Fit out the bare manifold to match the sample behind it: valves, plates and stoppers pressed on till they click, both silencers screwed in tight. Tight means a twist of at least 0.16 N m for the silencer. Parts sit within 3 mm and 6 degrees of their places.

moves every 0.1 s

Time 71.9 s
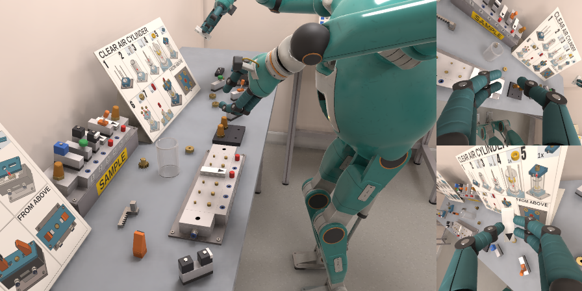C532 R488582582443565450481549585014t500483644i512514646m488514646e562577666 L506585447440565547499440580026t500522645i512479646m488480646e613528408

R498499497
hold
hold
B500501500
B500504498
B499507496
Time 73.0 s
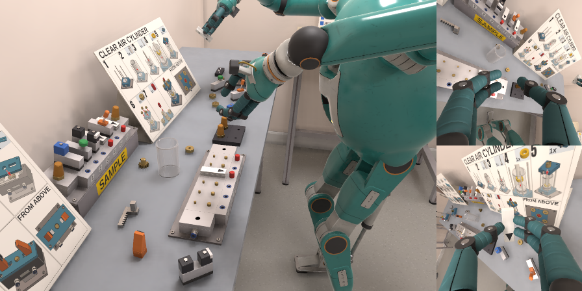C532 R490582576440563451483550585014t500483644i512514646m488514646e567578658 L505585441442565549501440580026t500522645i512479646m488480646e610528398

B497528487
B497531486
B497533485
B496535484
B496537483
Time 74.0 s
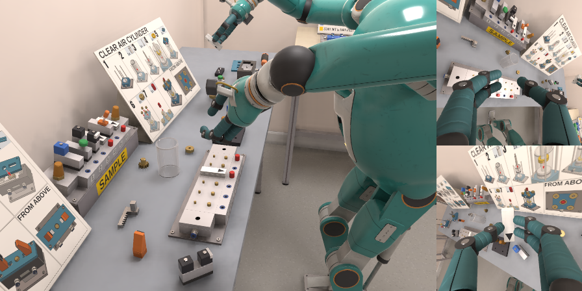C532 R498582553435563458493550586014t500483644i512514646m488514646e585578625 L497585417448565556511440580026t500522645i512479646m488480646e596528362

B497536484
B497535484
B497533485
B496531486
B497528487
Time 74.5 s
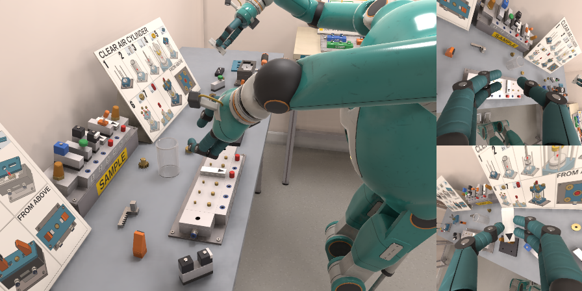C532 R501582541432563462498550587014t500483644i512514646m488514646e592578608 L492585406451565559516440579026t500522645i512479646m488480646e588528346

B497525488
B498522490
B498519492
B498515493
R500500501 B498511495
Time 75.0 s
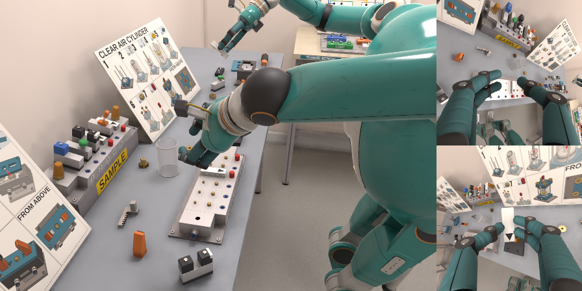C532 R503582534431563465501550587014t500483644i512514646m488514646e596578598 L489585399454565560518440578026t500522645i512479646m488480646e583528335

B499507497
hold
hold
hold
hold
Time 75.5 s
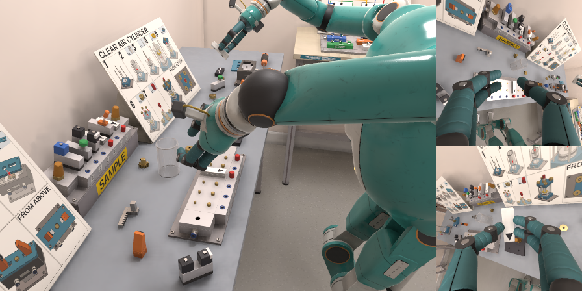C532 R503582533431563465502550587014t500483644i512514646m488514646e596578596 L488585398454565561519440578026t500522645i512479646m488480646e582528334

hold
hold
hold
hold
R493503494501500498500
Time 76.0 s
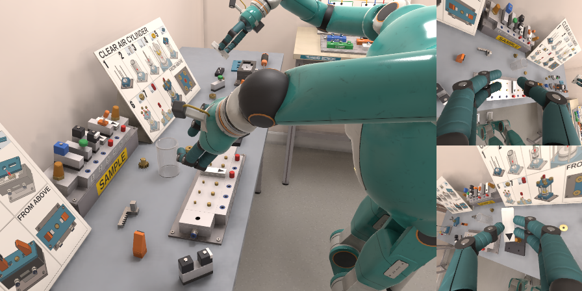C532 R503582533431563465502550587014t500483644i512514646m488514646e596578596 L488585398454565561519440578026t500522645i512479646m488480646e582528334

R485507487502500495500
R478511480504500492500
R474514474506500489500
R473517467508500487500
R474519461508501486500
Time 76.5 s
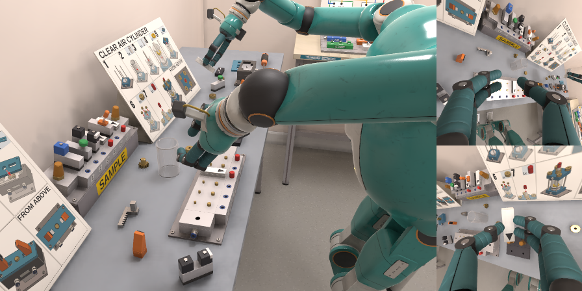C532 R491590519445579472510540591014t500483644i512514646m488514646e575577585 L488585398454565560519440578026t500522645i512479646m488480646e582528334

R479520457509501486500
R485521456509500485500
R491522455509500485500
R497522454508501486500e468491451
R503522454508501486500e474492452
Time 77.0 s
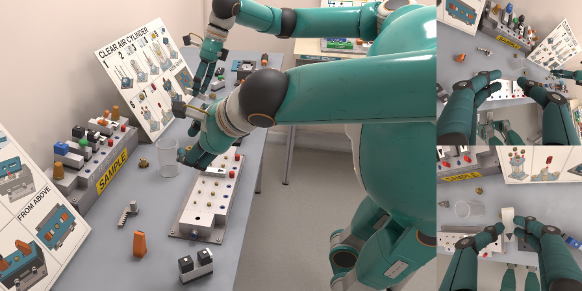C532 R486602495469594486520520596014t500483644i512514646m488514646e553572559 L488585398454565560519441578026t500522645i512479646m488480646e582528334

R508521455508500487500
R513522455507500487500
R517521457507500488500
R519521460506500489500
R520520463505500490500
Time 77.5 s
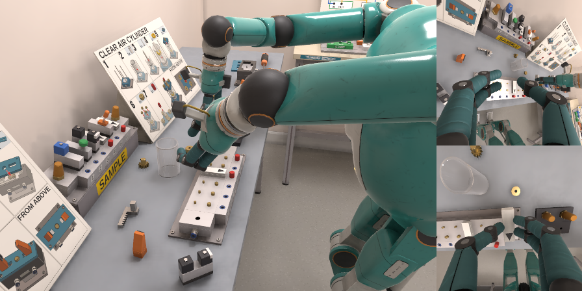C532 R495614472492600499522503598014t500483644i512514646m488514646e544572533 L488585398454565561519440578026t500522645i512479646m488480646e582528334

R518519469504500492500
R516518476504500494500
R511516485502500496500
R506514492501500498500
R502509497
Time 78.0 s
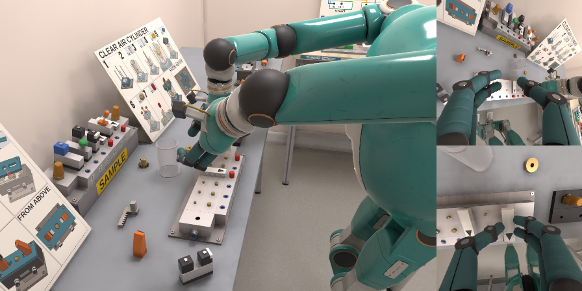C532 R502623462501600504522496597014t500483644i512514646m488514646e544576521 L488585398454565561519440578026t500522645i512479646m488480646e582528334

R500504499
hold
R500500500
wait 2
R499503496500499499500
R498505493501499499500
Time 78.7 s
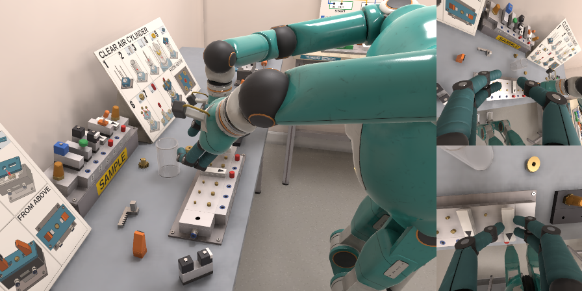C532 R501624462501600504522496598014t500483644i512514646m488514646e544576520 L488585398454565561519440578026t500522645i512479646m488480646e582528334

R499506494
R499505498
R500504500
hold
hold
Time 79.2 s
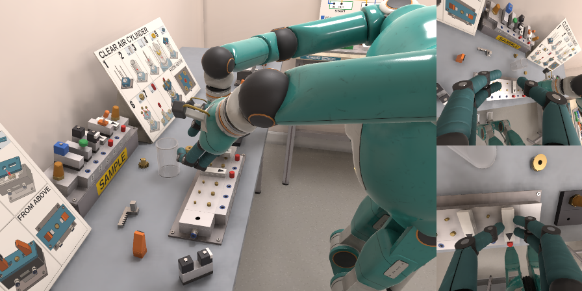C532 R501626460501600505521495598014t500483644i512514646m488514646e544577518 L488585398454565561519440578026t500522645i512479646m488480646e582528334

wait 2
R500501500
R501502500500499499500
R501502500
R501502500
R501503500
